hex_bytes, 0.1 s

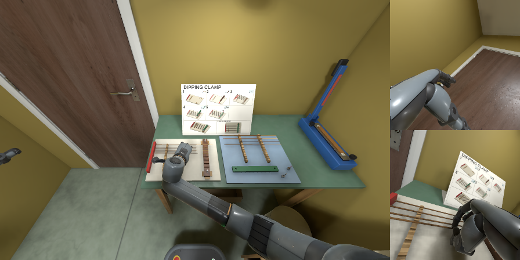R -68 615 408, -8 93 35, 40 -29 87, 0, tips 17 40 107, 24 53 109, 6 44 68, -13 42 61. L -483 256 184, 10 -10 99, 97 24 -8, 96, tips 17 13 122, 29 -106 123, 6 -107 125, -18 -107 121. Base. Head 0 46. Camera 649, 0 73 69, 100 0 0

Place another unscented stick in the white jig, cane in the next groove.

7FD7F1826800800800FFF800800800800800800800800800800800800800800800800800800000800800800800800800800800800800800800800800800800800
